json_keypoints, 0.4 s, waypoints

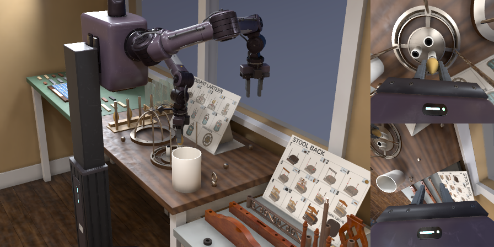R 500 -327 366, 0 0 -100, 93 -38 0, 38. L 326 -36 94, 0 0 -100, 67 74 0, 30. Base. Camera -725 -1724 990, 50 78 -38, 84 -54 0
{"right": {"points": [499.5, -327.2, 485.5, 473.3, -316.4, 365.4, 526.7, -338.2, 365.7]}, "left": {"points": [325.4, -35.8, 214.0, 342.3, -17.1, 94.0, 308.7, -54.4, 94.0]}, "base": [0.0, 0.0, 0.000]}

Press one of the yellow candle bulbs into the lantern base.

{"right": {"points": [499.2, -327.2, 485.3, 472.9, -316.4, 365.2, 526.3, -338.2, 365.4]}, "left": {"points": [325.0, -35.7, 215.6, 346.6, -11.9, 95.6, 303.5, -59.2, 95.6]}}
